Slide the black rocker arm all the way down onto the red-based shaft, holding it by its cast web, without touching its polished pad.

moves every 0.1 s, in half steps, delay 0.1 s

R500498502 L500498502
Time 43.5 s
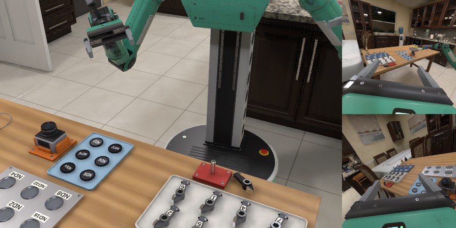C533 R456598494526507404405519475110e445658615 L615585491411507455456510589110e675642586

R509502495502498502500
R522506484506498505500
R543512466513496507500
R565520448519492512500
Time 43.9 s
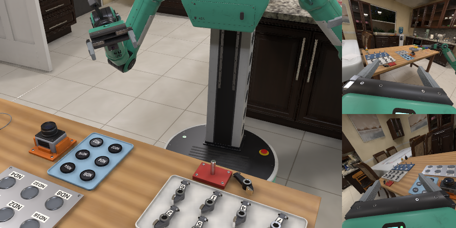C533 R459599491527511404405518475110e445658613 L615585491411507455456510589110e675642586

R576524437521490514500
R578522437523490514497
R578522439523490514500
R576522439523490514489
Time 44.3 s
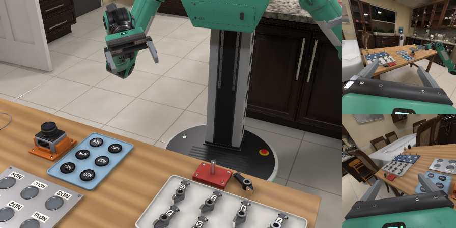C533 R476605477532529410405513471107e446656593 L615585491411507455456510589110e675642586

R576522439523492516500 L500498504
R578522441523492516489
R578524441523490514500e538468411
R574524441521490514489e542466416
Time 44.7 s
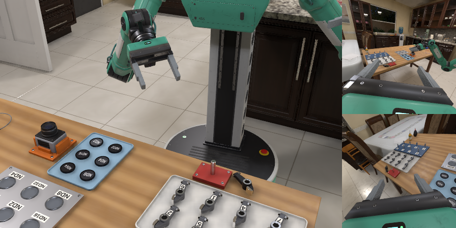C533 R495611460533551420406507465085e453647567 L615585491411507455456510589110e675642586

R574524441521490514500e542462419
R574526441521492514489
R574528443521492512500
R574530443523492512489
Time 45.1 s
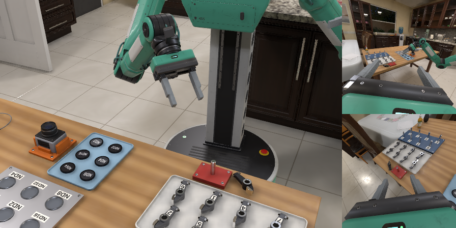C533 R510617448532565431408503460063e460641554 L615585491411507455456510589110e675642586

R572534442523490514500
R569540444521490514489e538434433
R565546448521492514500e542434440
R563552450521492514500e547430444
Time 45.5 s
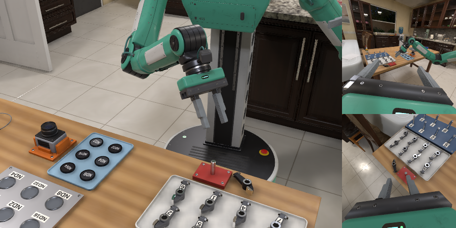C533 R526626434529579446411501454041e469628538 L615585491411507455456510589110e675642586

R554560457519490512500e543430452
R539566465517492510500e538436461
R524558478511496507500e534460475
R509540489
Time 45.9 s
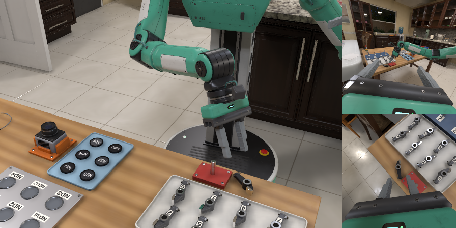C533 R537640425523589460414500449041e479613527 L615585491411507455456510589110e675642586

R502522498
R500506502500500498500
R500498502
hold
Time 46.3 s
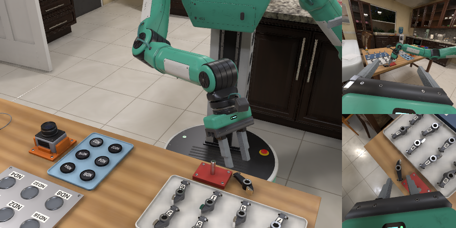C533 R538644424523589461414500449041e482612526 L615585491411507455456510589110e675642586

hold
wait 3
R498496504
R497496506
hold
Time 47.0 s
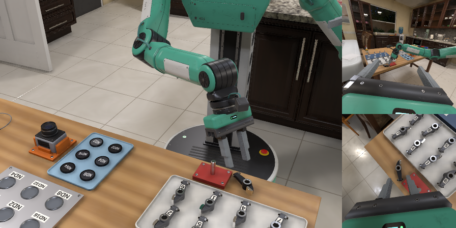C533 R538644424523589461414500449041e482612526 L615585491411507455456510589110e675642586

hold
R498500500500500500490
R503508494
R507520489500498500495
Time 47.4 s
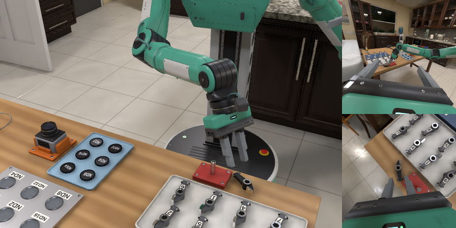C533 R538645424523589461414500449031e482612526 L615585491411507455456510589110e675642586

R507534485
R505540484
R503532490
R502518498
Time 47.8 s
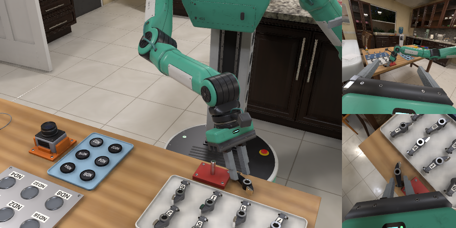C533 R540653420524589462415500448026e487610526 L615585491411507455456510589110e675642586

R500508502
hold
hold
hold
R498496504500500500474
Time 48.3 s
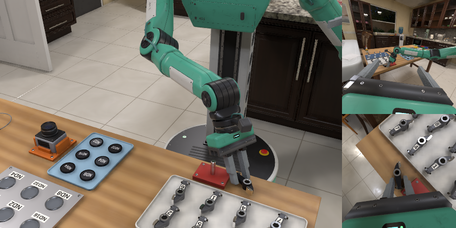C533 R540655420524589461415500448026e488611526 L615585491411507455456510589110e675642586

hold
hold
R500498502
R500492502
R498482502
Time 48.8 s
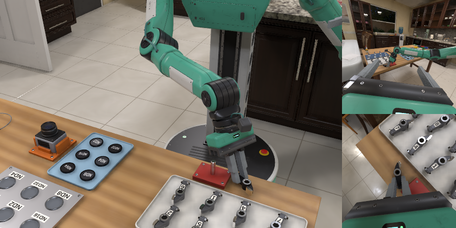C533 R540654420524589461415500448014e488611526 L615585491411507455456510589110e675642586

R496460504
R489438509
R479428514
R466432519
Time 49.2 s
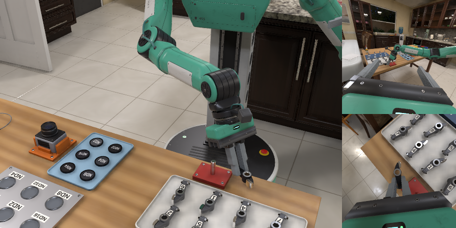C533 R539647420523589461414500448014e485609525 L615585491411507455456510589110e675642586

R452446524
R441466531
R439490531
R445510527
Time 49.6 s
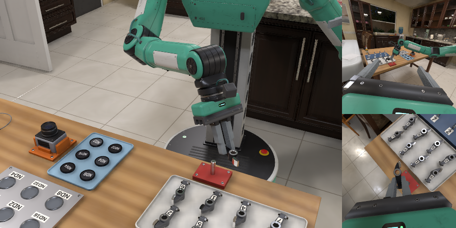C533 R529635425523589461414500448014e473609526 L615585491411507455456510589110e675642586

R462520521
R481520512
R493512505
R496506504
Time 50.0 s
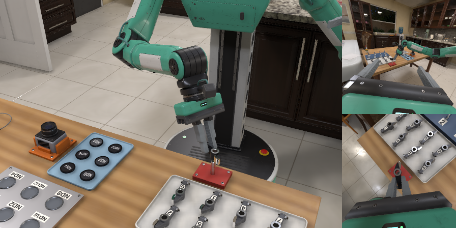C533 R521639429524589461415500448014e465613530 L615585491411507455456510589110e675642586

hold
hold
R500496502
hold
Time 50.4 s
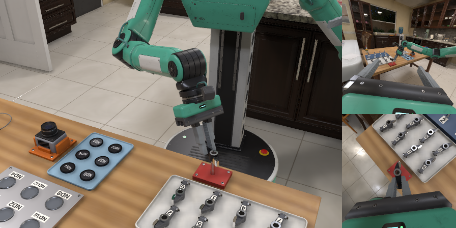C533 R520640429524589462415500448014e465614531 L615585491411507455456510589110e675642586

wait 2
R498500504
R498502504
R498502502
R500502502
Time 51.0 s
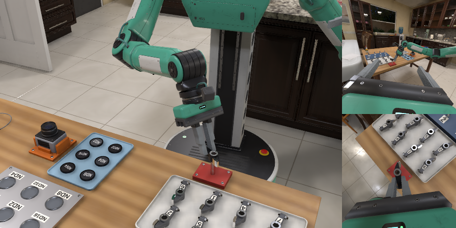C533 R520641429524589462414500448014e465614531 L615585491411507455456510589110e675642586

R500502502
R500502504
R500502504
R498502502
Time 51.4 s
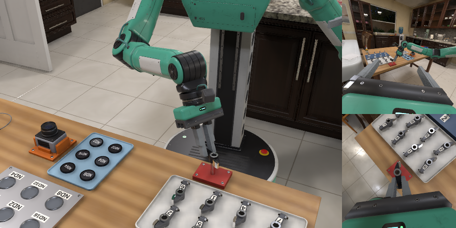C533 R520642429524589461415500448014e465615531 L615585491411507455456510589110e675642586

R498504502
R500504502
hold
hold
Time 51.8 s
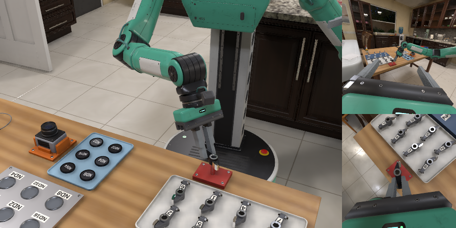C533 R520643429523589462414500448014e465615531 L615585491411507455456510589110e675642586

R500506502
R500514502
R500522502
R500524504
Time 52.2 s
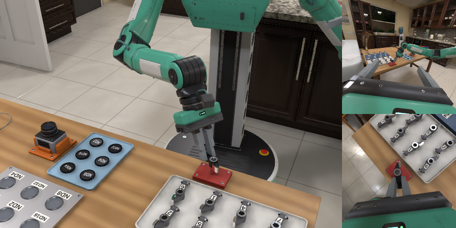C533 R520645429523589462414500448014e466616531 L615585491411507455456510589110e675642586

R500524504
R500520502
R500514502
R500508502498500500500
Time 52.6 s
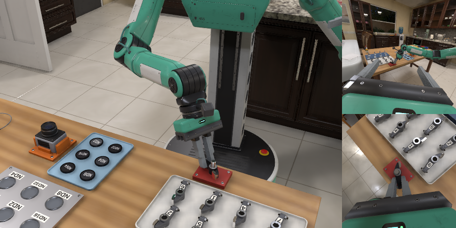C533 R520651429523589462414500448014e466618532 L615585491411507455456510589110e675642586

hold
hold
R500500502500500500516
hold
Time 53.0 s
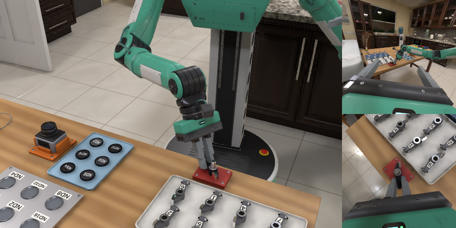C533 R520651429523589461414500448014e466618533 L615585491411507455456510589110e675642586

hold
hold
R498488504
R496474504
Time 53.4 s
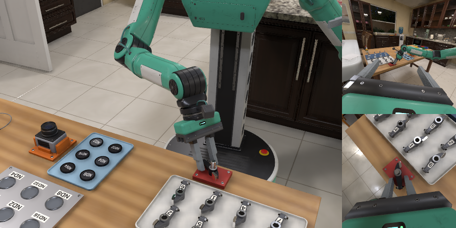C533 R521652429523589461414500448030e466618533 L615585491411507455456510589110e675642586

R495448506500500500523
R493418511e491476489
R490398519500500500540e485472489
R486394525500500500540e479466488
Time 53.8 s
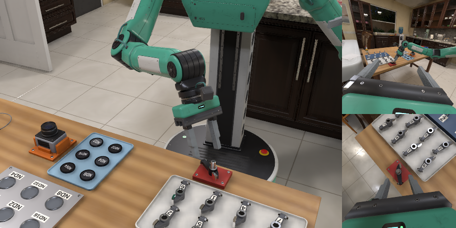C533 R519638431523589461414500448063e464615532 L615585491411507455456510589110e675642586

R484412525500500500537e481470490
R488442517
R495470512
R497486506
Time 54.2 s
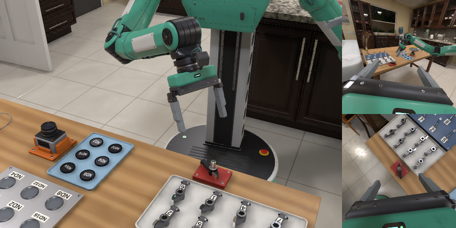C533 R517622435523589461414500448110e459610530 L615585492411507455456510589110e675642586

hold
hold
R498498502
hold
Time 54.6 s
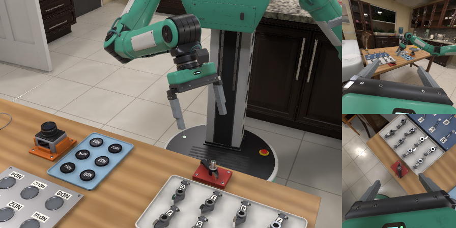C533 R517621435523589461414500448110e459609530 L615585491411507455456510589110e675642586

hold
hold
hold
hold
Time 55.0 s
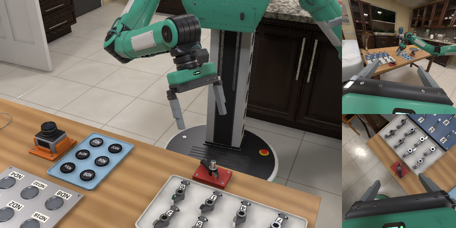C533 R517621435523589461414500448110e459609530 L615585491411507455456510589110e675642586

done
